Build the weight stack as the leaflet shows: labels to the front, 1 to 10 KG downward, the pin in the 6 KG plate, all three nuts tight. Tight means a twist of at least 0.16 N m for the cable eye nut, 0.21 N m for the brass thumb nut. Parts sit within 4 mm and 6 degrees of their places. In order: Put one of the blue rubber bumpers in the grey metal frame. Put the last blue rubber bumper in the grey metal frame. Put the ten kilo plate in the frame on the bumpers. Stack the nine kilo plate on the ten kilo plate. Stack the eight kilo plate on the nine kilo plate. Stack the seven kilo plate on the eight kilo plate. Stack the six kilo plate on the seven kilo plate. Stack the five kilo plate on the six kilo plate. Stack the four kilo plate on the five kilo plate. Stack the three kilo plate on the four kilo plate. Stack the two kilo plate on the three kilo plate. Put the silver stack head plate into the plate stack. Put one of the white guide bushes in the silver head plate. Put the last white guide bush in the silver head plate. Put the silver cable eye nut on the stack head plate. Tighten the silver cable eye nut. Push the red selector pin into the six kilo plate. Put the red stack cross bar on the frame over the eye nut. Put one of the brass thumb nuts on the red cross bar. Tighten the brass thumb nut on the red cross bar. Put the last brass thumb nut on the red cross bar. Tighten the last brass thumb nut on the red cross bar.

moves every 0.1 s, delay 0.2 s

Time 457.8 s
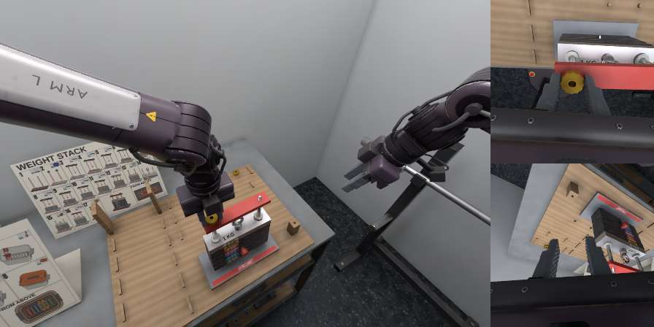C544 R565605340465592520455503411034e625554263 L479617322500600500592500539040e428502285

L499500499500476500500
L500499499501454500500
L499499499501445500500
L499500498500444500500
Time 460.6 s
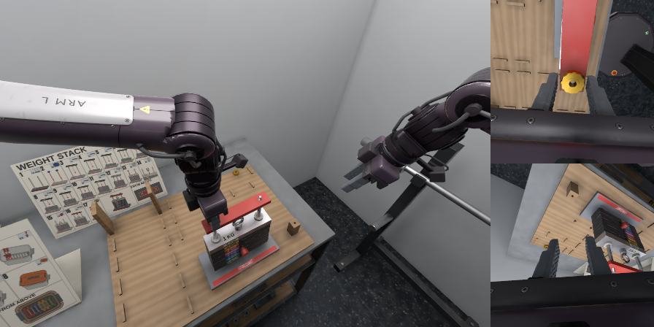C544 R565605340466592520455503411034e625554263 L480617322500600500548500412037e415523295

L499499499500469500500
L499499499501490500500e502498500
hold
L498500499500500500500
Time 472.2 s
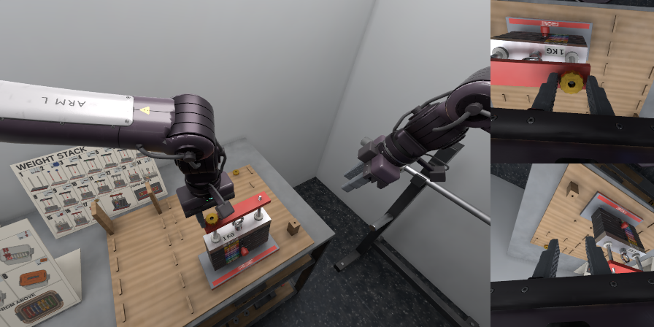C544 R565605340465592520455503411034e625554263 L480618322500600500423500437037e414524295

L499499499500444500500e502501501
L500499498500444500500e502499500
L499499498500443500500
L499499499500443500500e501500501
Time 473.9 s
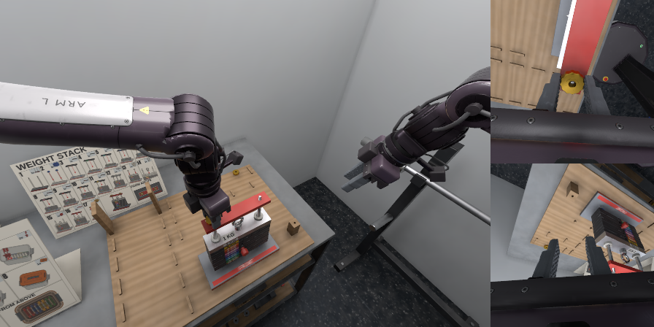C544 R565605340465592520455503411034e625554263 L480618322500600500544500410030e415522295

L499500499500557500500e508487496
L499500499500556500500
L499500498500556500500
L498500498500557500500e509488496
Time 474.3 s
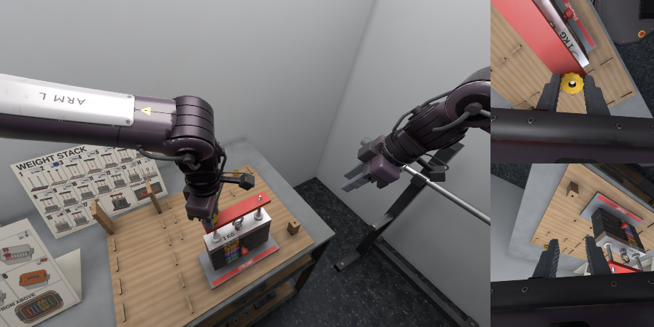C544 R565605340466592520455503411034e625554263 L480618322500600500459500409030e418516293

L498500498500557500500
L498500498500556500500
L498500498500556500500e511488495
L498500498500556500500
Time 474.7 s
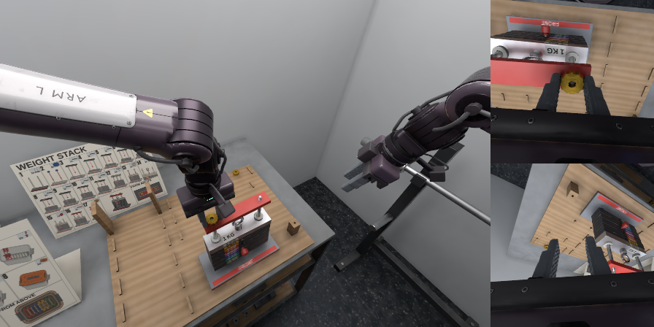C544 R565605340465592520455503411034e625554263 L480618322500600500404500473030e420511290

L498500498500556500500
L498500498500556500500e506495498
L498500498500556500500
L498500498500557500500e502500501
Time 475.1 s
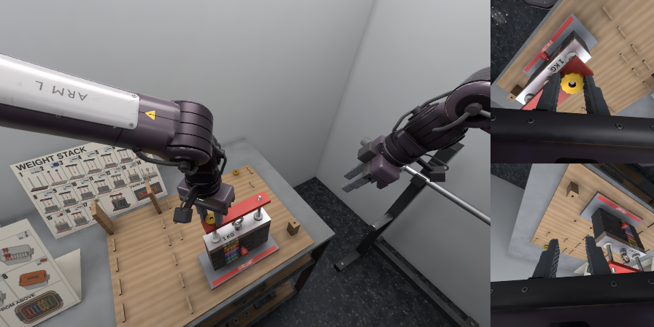C544 R565605340465592520455503411034e625554263 L479618322500600500417500556030e424507288

L498500498500557500500e500502502
L498500499500556500500e501502502
L498500499500556500500e500502502
L498500499500556500500e502501501
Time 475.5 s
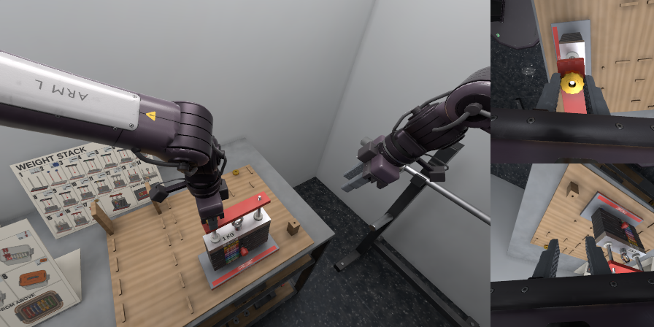C544 R565605340465592520455503411034e625554263 L480618322500600500490500599030e425506287

L498500499500556500500e500502502
L498500499500556500500
L498500499500552500510
L498499499500532500507
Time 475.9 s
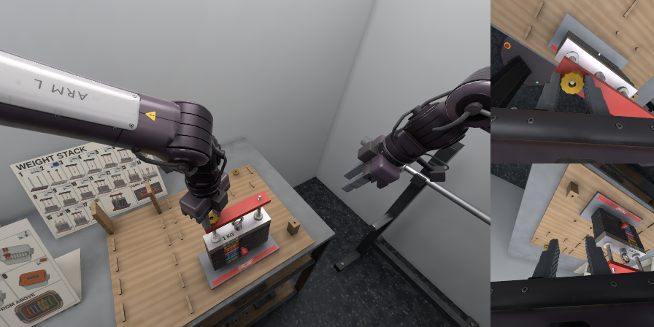C544 R565605340465592520455503411034e625554263 L479618322500600500569500572030e425506287

L498499499500511500500
hold
hold
hold
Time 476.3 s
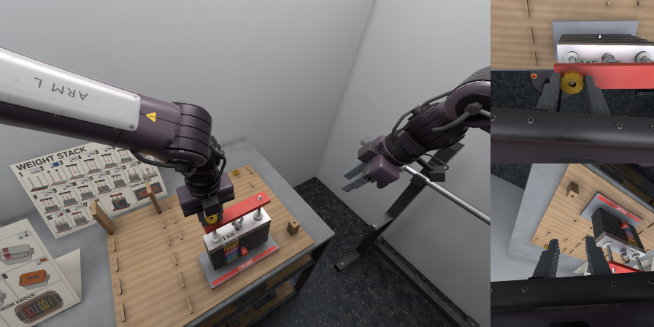C544 R565605340465592520455503411034e625554263 L479618322500600500592500539034e426504286

L500500498500496500500
L500500498500476500500
L500499499500454500500
L499499499500445500500
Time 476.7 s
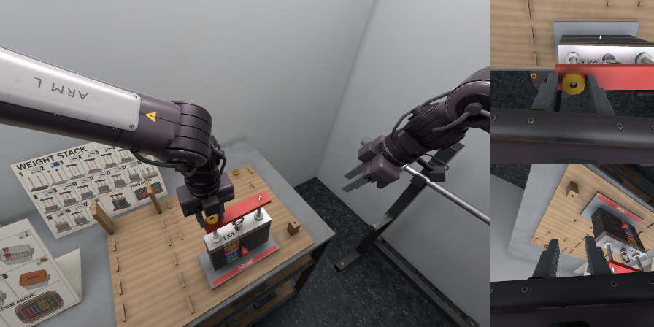C544 R565605340466592520455503411034e625554263 L480618322500600500589500546037e426505287

L498500499500444500500
L499500499500444500500
L499499499501444500500
L499499498501444500500e494511506
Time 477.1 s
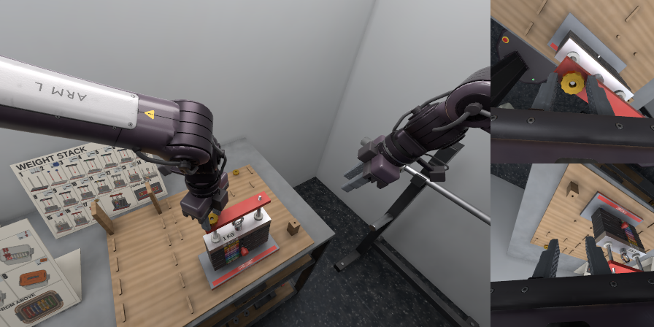C544 R565605340466592520455503411034e625554263 L479618322500600499535501594037e422510289

L500500498500444500500
L500500499500444500500
L499500499500447500500
L498499499500468500500
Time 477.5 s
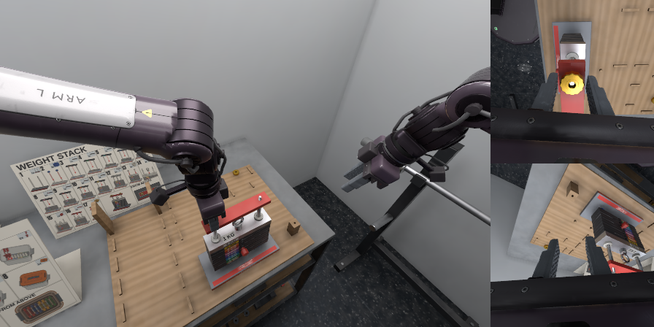C544 R565605340465592520455503411034e625554263 L480618322500600500442500582037e418517293

L499499499500490500500
hold
L499500498500500500500
L499500498500496500500
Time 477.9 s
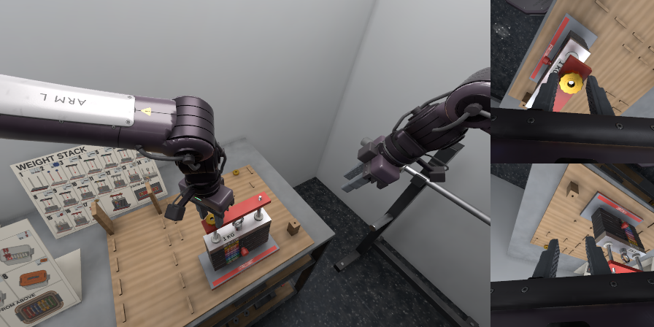C544 R565605340466592520455503411034e625554263 L480618322500600500415500553037e417519294

L499500498500476500500e500503501
L499499499501455500500
L499499499501446500500
L499499499500443500500
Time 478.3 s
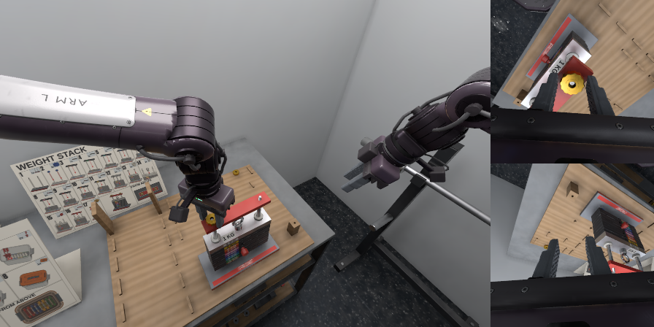C544 R565605340465592520455503411034e625554263 L480618322500600500404500529037e416521294

L499500499500443500500e498508504
L499500499500444500500e502499501
L499499498500444500500e501500501
L499499498500444500500e502498500
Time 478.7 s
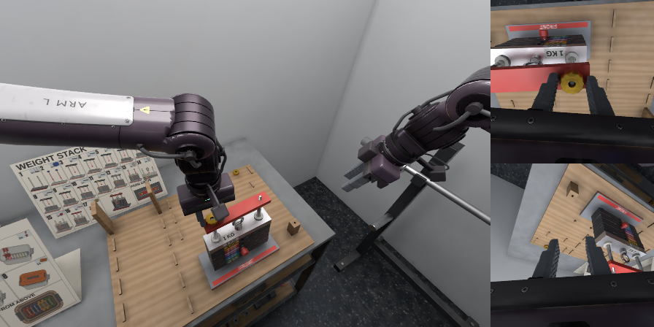C544 R565605340466592520455503411034e625554263 L480618322500600500416500445037e415524295

L499500499500444500500e502499500
L499499499500444500500e501502501
L499499499500444500500e501500501
L499500499500443500500
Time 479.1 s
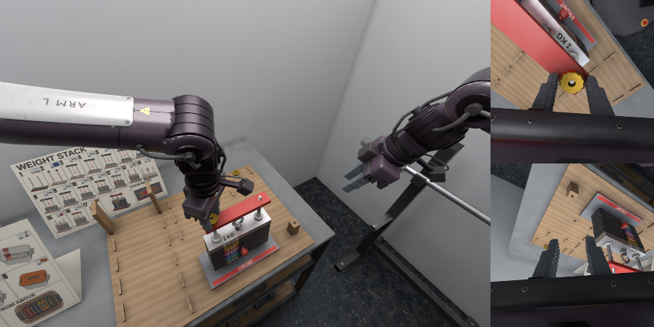C544 R565605340466592520455503411034e625554263 L480618322500600500488500401037e414524295

L499500498500443500500e502500501
L499500498500448500463e503496499
L499499499501468500500
hold
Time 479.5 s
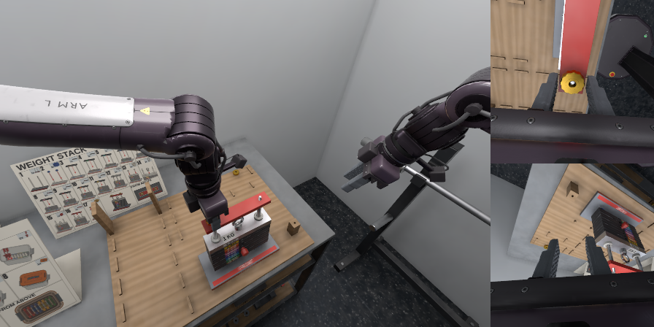C544 R565605340466592520455503411034e625554263 L480618322500600500568500426037e415524295

hold
L499500499500500500500
hold
L499499498
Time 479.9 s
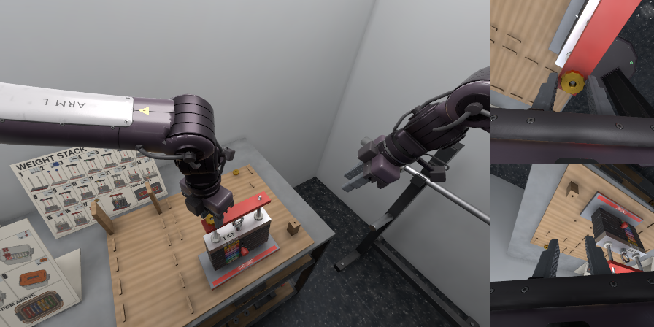C544 R565605340465592520455503411034e625554263 L480618322500600500580500440037e414524295

hold
hold
hold
L498499499500504500500
L498499499500523500500
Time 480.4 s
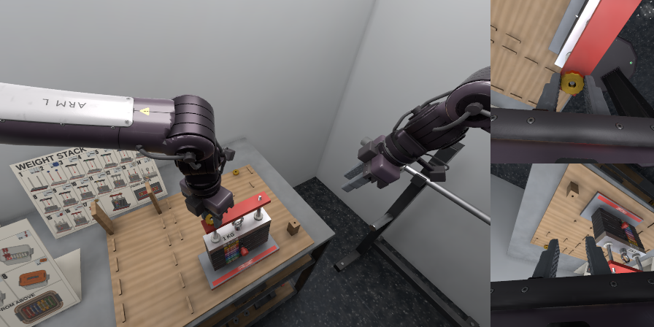C544 R565605340465592520455503411034e625554263 L480618322500600500580500440030e414524295

L498499499500544500500e505491498
L498499499500553500500
L498499499500555500500
L498499499500555500500e508488496
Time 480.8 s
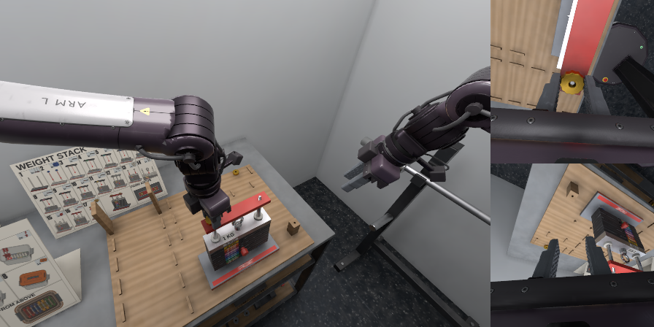C544 R565605340465592520455503411034e625554263 L480618322500600500545500411030e415521294

L498499499500555500500
L498499498500554500500
L498499499500554500500e510487496
L498499499500555500500
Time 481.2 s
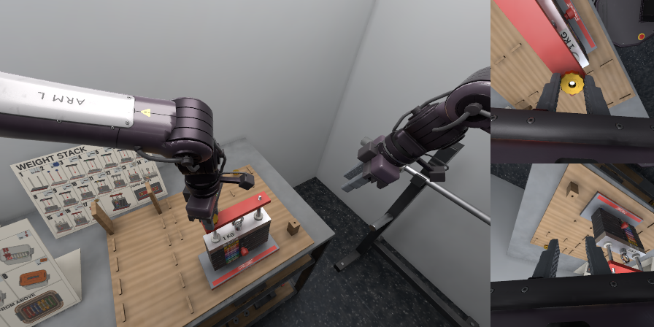C544 R565605340465592520455503411034e625554263 L480618322500600500463500407030e417516292

L498499499500555500500
L498499499500555500500e512488495
L498499499501554500500
L498499499501554500500
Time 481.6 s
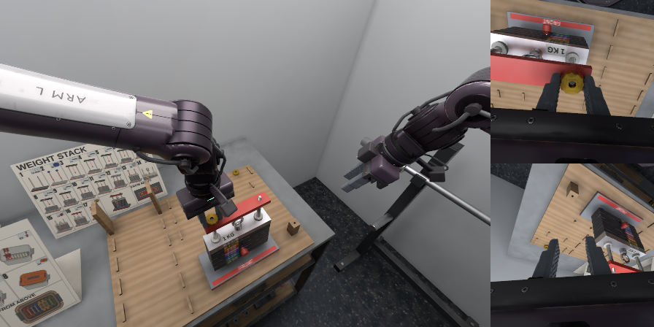C544 R565605340465592520455503411034e625554263 L480618322501600499406500466030e421510290

L498499499501555500500
L498499499500555500500e506496499
L498499499500555500500e502501501
L498499499500554500500e503500501
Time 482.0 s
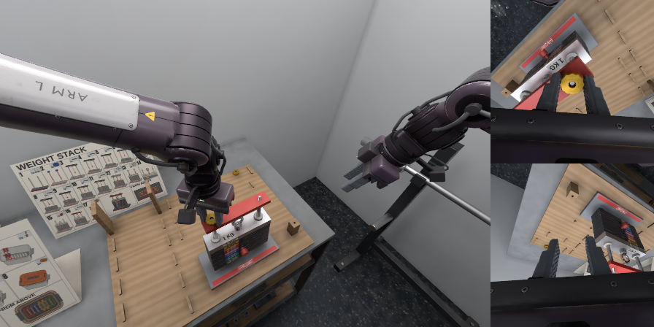C544 R565605340465592520455503411034e625554263 L479618322500600500412500548030e424507288

L498499499501554500500e501502502
L498499499501555500500e501502502
L498499499500551500500e500503502
L498499499500531500500
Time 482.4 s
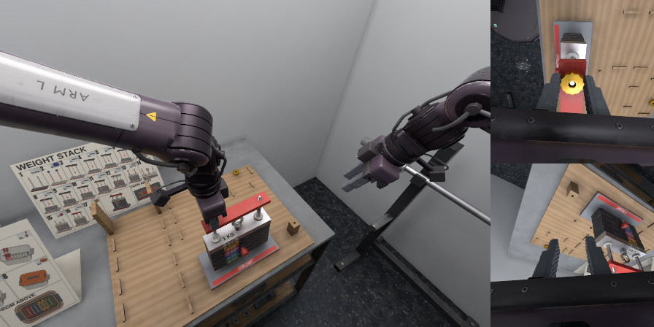C544 R565605340465592520455503411034e625554263 L479618322500600500478500597030e424507288

L498499499500510500500
hold
hold
L498499498500507500500
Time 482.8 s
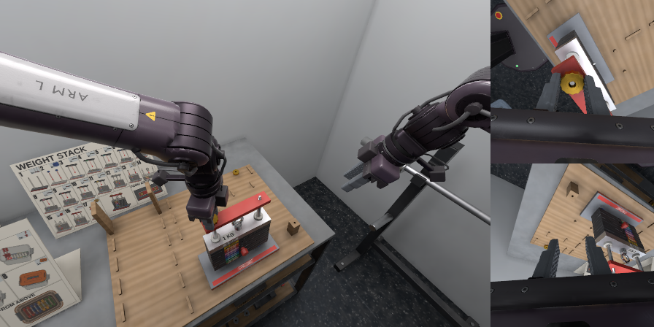C544 R565605340465592520455503411034e625554263 L480618322500600500516500599030e424507288

L499499498501514500500
L499499498501516500500
L499499498500516500500
L499498498500517500500e499502502
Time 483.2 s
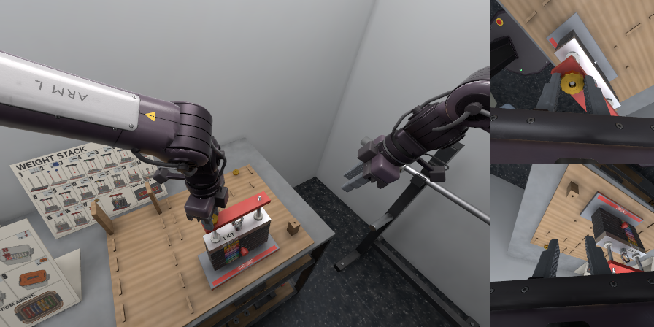C544 R565605340465592520455503411034e625554263 L480618322500600500529500596030e425506287

L499499498500517500500e496506504
L499499498500516499500
L499499498500516499500
L499499498500495500500
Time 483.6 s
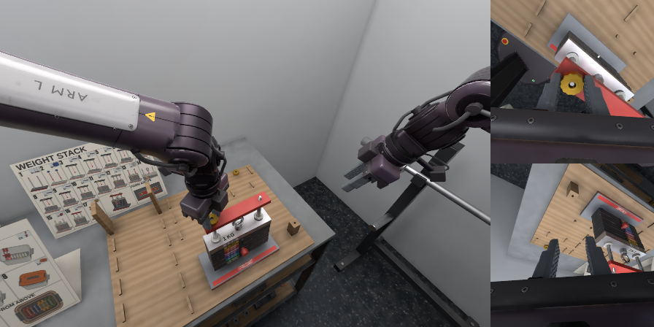C544 R565605340465592520455503411034e625554263 L480618322500600500552500586029e424507287

hold
hold
hold
hold
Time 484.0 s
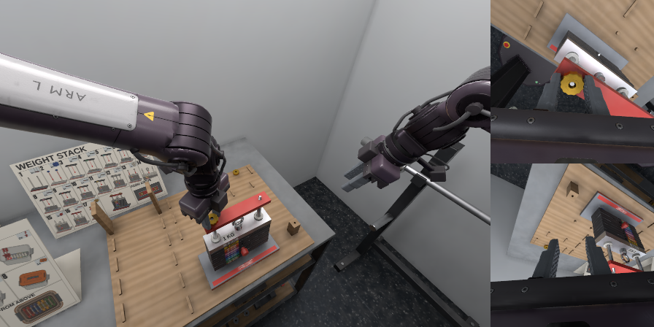C544 R565605340466592520455503411034e625554263 L480618322500600500551500586029e424507287

L499499498500506500500
L500499497500513500500
L500499497500511500500
hold
hold
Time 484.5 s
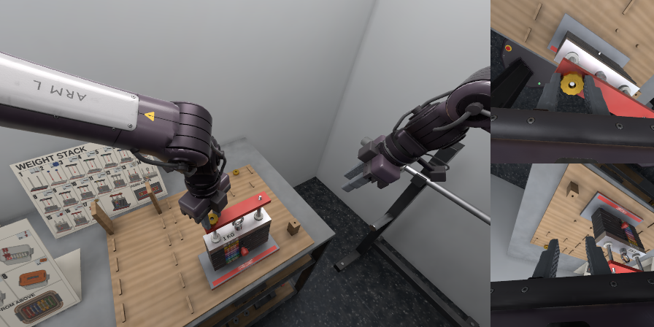C544 R565605340466592520455503411034e625554263 L480618322500600500560500580029e425506287

L500499497500508500500
L500499497500513500500
L500499497499509500500
hold
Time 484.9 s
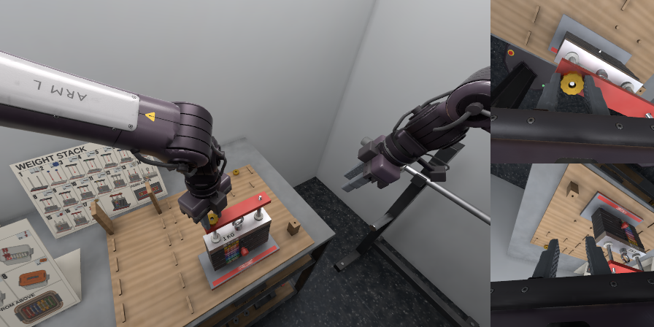C544 R565605339466592520455503411034e625554263 L480618322500600500564500577029e425506287

hold
L499499498500502500512
hold
hold
hold
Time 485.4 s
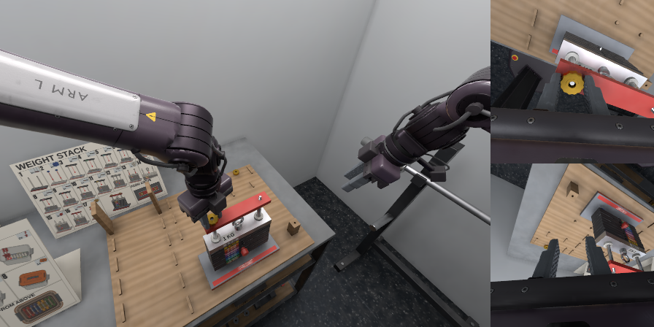C544 R565605339466592520455503411034e625554263 L480618322500600500568500573029e425506287

hold
hold
L499498499
L497489499500499500500
L493481499500495499500
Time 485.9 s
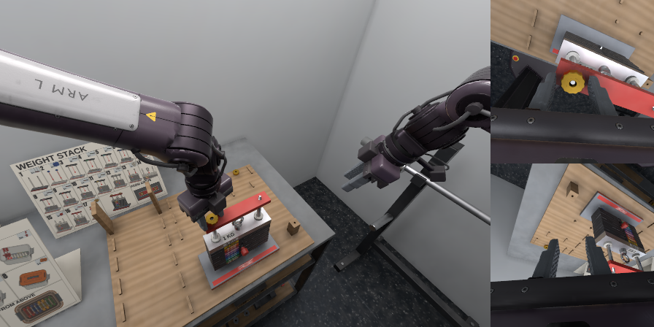C544 R565605340466592520455503411034e625554263 L480618322500600500570500572041e425506287

L487484500500486497500
L481492501500478495500e468512497
L477496502500474495500
L476497502500473495500e465517494
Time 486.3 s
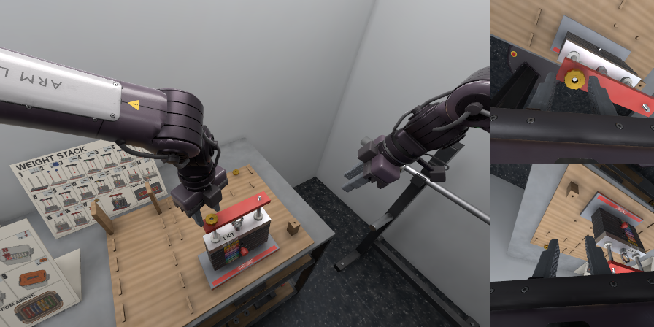C544 R565605340465592520455503411034e625554263 L476612322503600500558498582041e415506284

L477497502500473495500e465520492
L478497502500473494500
L478496502500474495500
L477496502500474495500e473516487
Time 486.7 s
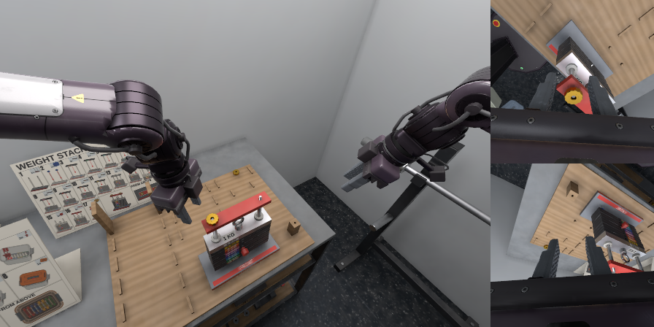C544 R565605340466592520455503411034e625554263 L466611324511599503519495598041e400513279

L477496503501473495500e471521486
L476497503500473495500
L476497502499474494500
L476497502499474494500
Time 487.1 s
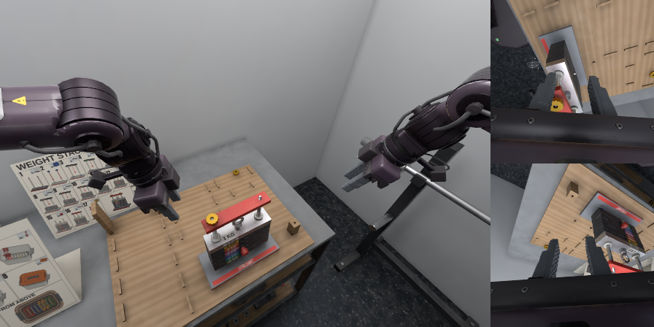C544 R565605340465592520455503411034e625554263 L456609326517598509477495597041e387521272

L477496502497474494500
L477496502496474494500
L477496502496474493500
L477497502496475493500
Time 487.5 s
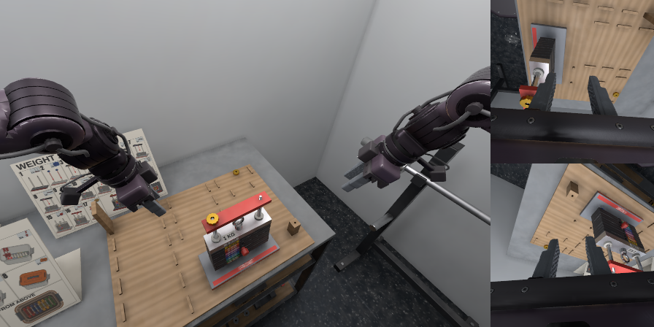C544 R565605340466592520455503411034e625554263 L446608327522597513440503580041e379528264

L477497502495475493500e491509486
L477496502495474493500e492508486
L477496502496474493500e492510485
L477496502496475493500
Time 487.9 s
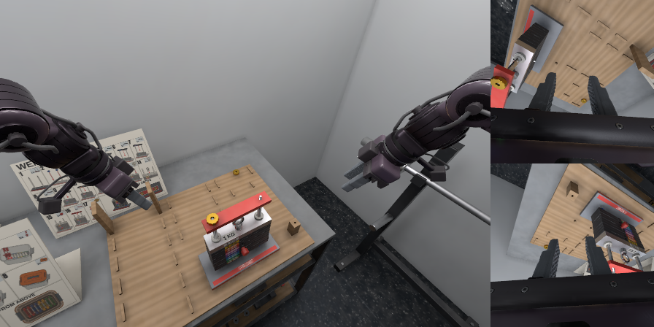C544 R565605340466592520455503411034e626554263 L436606329527595516415516550041e374533256

L477496502495475493500
L478497502495475493500
L482498502496480494500
L487498501498486496500
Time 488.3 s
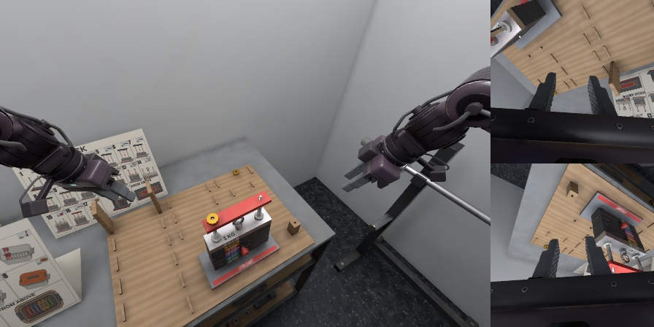C544 R565605340466592520455503411034e626554264 L426605331530593520405528511041e371539249

L494498500499492498500
hold
L500499499
hold
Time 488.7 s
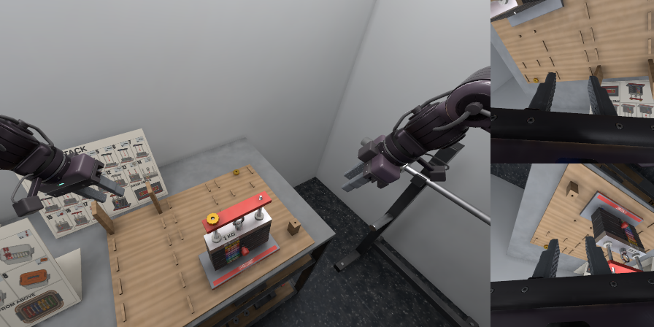C544 R565605340466592520455503411034e626554264 L421604332531592523406534492041e370541247

B501499499
B505493492
B512481479
B520468464
